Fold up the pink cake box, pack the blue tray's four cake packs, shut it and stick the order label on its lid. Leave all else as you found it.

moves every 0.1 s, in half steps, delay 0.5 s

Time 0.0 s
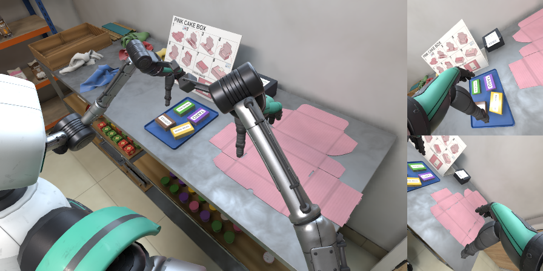C545 R515603351500600499548500588096t515488623i521606624m504606625r487607622l472604602e532599263 L463627430501600500451501413096t515512623i521394624m504394625r487393622l472396602e384629390

hold
Lt500501499i500498499
Lt500508497i500491496m500495498r500498499
Lt499515492i500484491m500490494r500492495l499495497
Lt501520487i500479485m500481487r500485490l499489492
Lt502517487i500483488m500482486r500483488l498482484
Lt500510491i500490490l499487488
Li500495494m500493494r500492494
Lt499501498m500497498r500494495l499496495
Lt500500499
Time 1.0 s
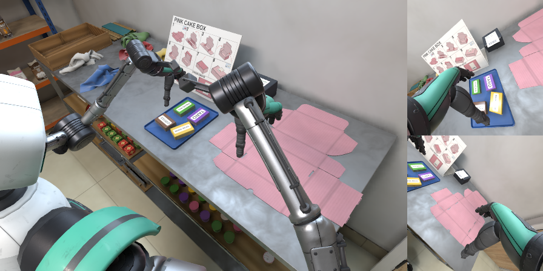C545 R515603351500600499548500588096t515488623i521606624m504606625r487607622l472604602e532599263 L463627430501600500451501413096t515523618i521385620m504387621r487388619l471393601e384629390

R500492498 L500492498e508500494
R498478498e499502514 L500476498e517492481
R498466498e497502524 L500464498e522482473
R500468498e495502524 L500466498e520480469
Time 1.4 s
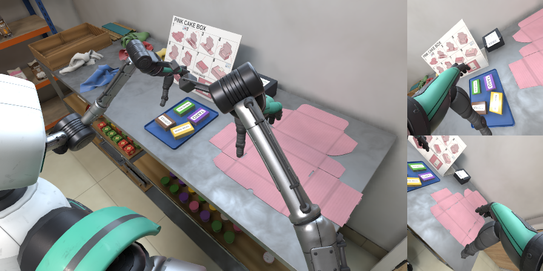C545 R515603351500600499548500588096t515488623i521606624m504606625r487607622l472604602e532599263 L463627430501600500451501413096t515536607i521371608m504370609r487372607l470378587e384629390

R500484500e495508520 L500486500e518494471
R500498502e497514516 L500500502e515506481
hold
hold
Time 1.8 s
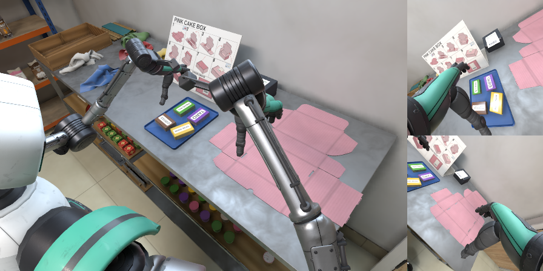C545 R515599351500600500548500588096t515488623i521606624m504606625r487607622l472604602e532599266 L463622430501600500451501413096t515536606i521370607m504370608r487369604l469376585e387627387

hold
hold
B500496495
B500486483
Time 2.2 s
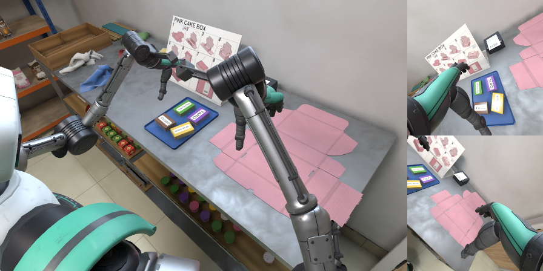C545 R515597351500600499548501588096t515488623i521606624m504606625r487607622l472604602e531601269 L462621430501600500451500413096t515536606i521370607m504370608r487369604l469376585e389627383

B500472468
B500459455
B500451445
B499449442
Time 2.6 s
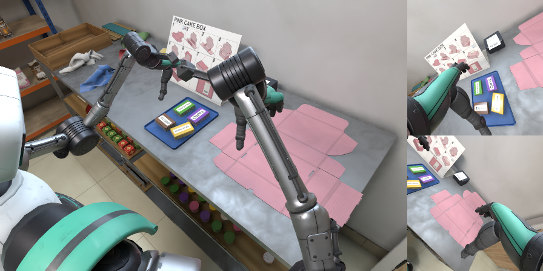C545 R515597351500600499548500588096t515488623i521606624m504606625r487607622l472604602e531601268 L463621430501600500451500413096t515536606i521370607m504370608r487369604l469376585e390627383

B499452444
B500460453
B500471466
R494498506 B500485482
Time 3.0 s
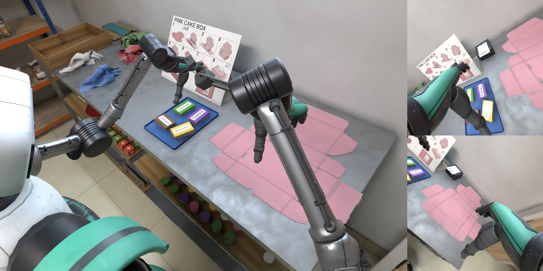C545 R535597330500600499558501582096t515488623i521606624m504606625r487607622l472604602e541601246 L492621414501600500441500419096t515536606i521370607m504370608r487369604l469376585e414627377

hold
hold
hold
hold
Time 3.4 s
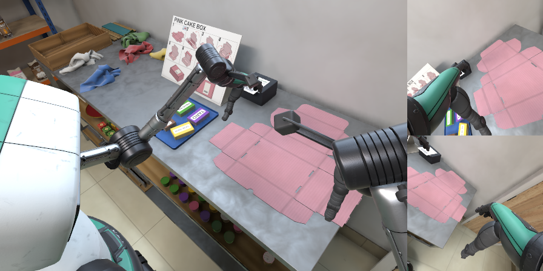C545 R553597305500600500568500574096t515488623i521606624m504606625r487607622l472604602e548601220 L521621394500600500432500427096t515536606i521370607m504370608r487369604l469376585e440627366

hold
L502500500
L503504510502504500500e492498508
L509512524508512498500e479492521
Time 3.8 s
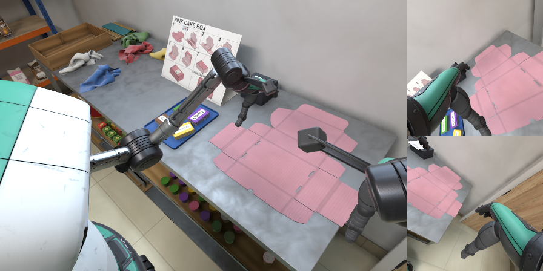C545 R554597302500600499569500572096t515488623i521606624m504606625r487607622l472604602e549601218 L524621392501600500430500428096t515536606i521370607m504370608r487369604l469376585e442627365

L518524537512522495500e462488536
L521536551512528493500e447482549
L516548565509528489500e433476554
L502554578507526488500e423472555
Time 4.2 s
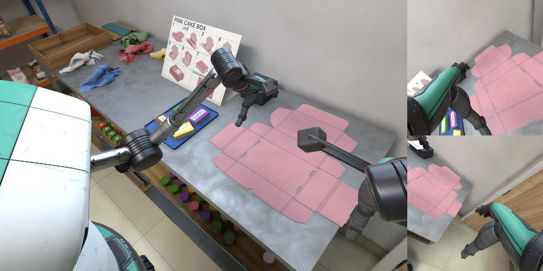C545 R555597301500600499569500572096t515488623i521606624m504606625r487607622l472604602e549601218 L525621391501600500430501428096t515536606i521370607m504370608r487369604l469376585e442626366

L487552585503520486500e421470549
L475548582499512486500e426474540
L472534570499506486500e438478530
L477520547499502490500e457486517
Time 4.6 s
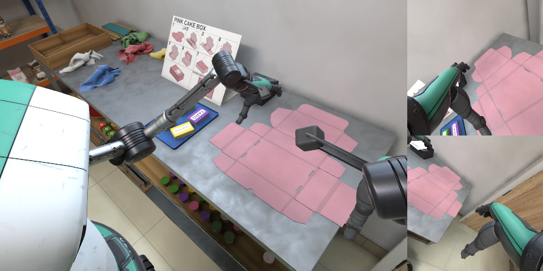C545 R555597301500600499569500572096t515488623i521606624m504606625r487607622l472604602e549601218 L529627399504600507420508441096t515536606i521370607m504370608r487369604l469376585e432623375

L487508523500500494500e476494507
L496502506
hold
hold
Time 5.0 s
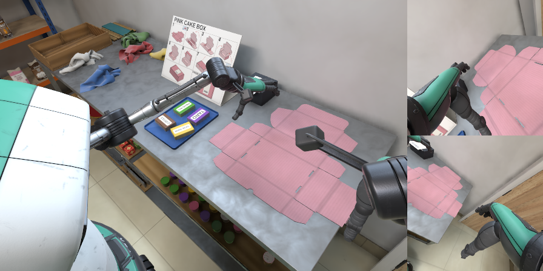C545 R555597302500600499569500572096t515488623i521606624m504606625r487607622l472604602e549601218 L527638417514599508414517451096t515536606i521370607m504370608r487369604l469376585e419617383

R516522531504494498500t500501500i500499500m500499500r500499500l500499500 L498522538504510494500t500499501i500501501m500502501r500501501l501502502
R532546562506488496500t500506501i500494501m500493500r500493500l500495503 L500548572505520490500t500494506i500507506m500507506r500507506l502506507
R541562582508486496500t500511501i500489501m500488500r500488500l500492504 L505572582505522488500t500488510i500512510m500512510r500512510l502511510
R541562584510486495500t500515501i500486501m500488500r500488500 L514578567505516490500i500511509m500512509r500512510l501512510
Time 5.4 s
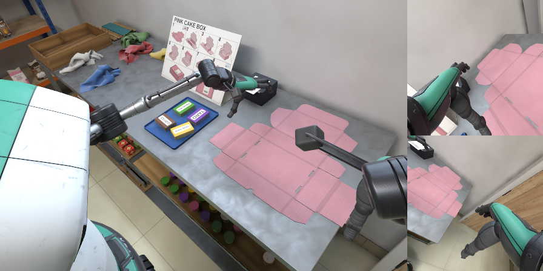C545 R555597301500600499569500572096t515488623i521606624m504606625r487607622l472604602e549601218 L525639420517598508415519451096t515536606i521370607m504370608r487369604l469376585e416616384

R541562580510486495500t500513500i500488500m500488500r500488500l501493503 L521588547506508494500t500491506i500512509m500513509r500512509l500511509
R541560578510486493500t500512500i500489500m500488500r500488500l501493503 L526588531t500495503i500512508m500512508r500513508l500510507
R541560578510486493500t500506500i500490500m500488500r500489500l500489503 L519562515t500496502i500513507m500512506r500514505l501510506
R541560580510486493500t500506500i500495500m500495500r500495500 Lt500496502i500515505m500513503r500514503l501509505
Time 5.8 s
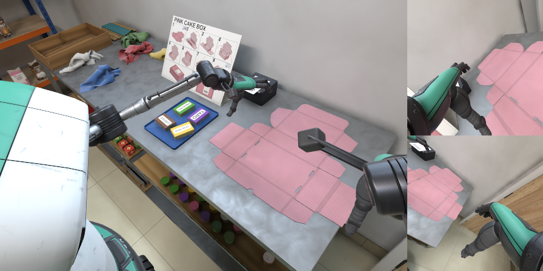C545 R560604311502600502564497577090t515494624i521599625m504600625r488600622l472600605e549605221 L526647431523597508411524461096t515531612i521376612m504376614r487375610l471383592e417618383

R541560580510486495500t500502500i500500499m500500499r500497500l500494500 L500502500t500494503i500513503m500513501r500511501l500505503
R539560580512486493500t500510500i500497500m500499500l500498499 Lt500492504i500509501m500512500r500511500
R541560580512486493500t500501500i500499500m500498500 Lt500491504i500510500m500512500r500512500l500503502
R541560580510486493500t500505499i500496500r500499500 Lt500489503i500510499m500512499r500512500l501508503
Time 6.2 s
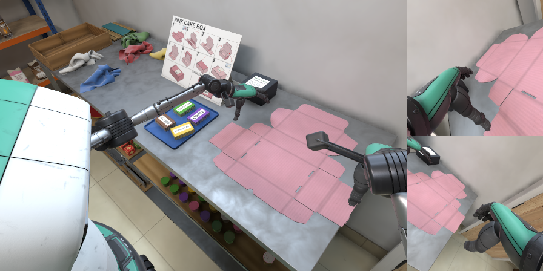C545 R567615326504600508557491582062t515508624i521585626m504586625r488586622l473592608e549612229 L530662438526596509410527465096t515522618i521389622m504390624r487389620l472396602e427620379

R543560580510486493500t500497500i500501500 Lt500490502i500510500m500512500r500512500l501509503
R541560580510486493500t500498500i500501500 L500500500t500492501i500504500m500505500r500505500l500508502
R538562576510488495500i500501500 Lt500490500i500505500m500504500r500504500l500507501
R538562574510488495500 Lt500488500i500504500l500505500
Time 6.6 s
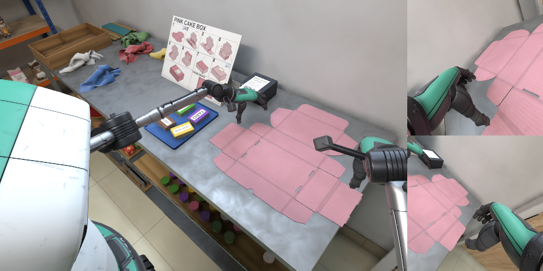C545 R575627342506599514548484587051t515515624i521581625m504582625r488582622l473583609e548619239 L530663438526596510411528465094t515514622i521405626m504406625r487405621l472402606e426620379

R536568568510490495500 Lt500489500l500503500
R534578560508492496500 Lt500499500i500501500
R527582547 Lt500492500i500506500m500503500
R520578533 Lt500498500i500501500m500500501
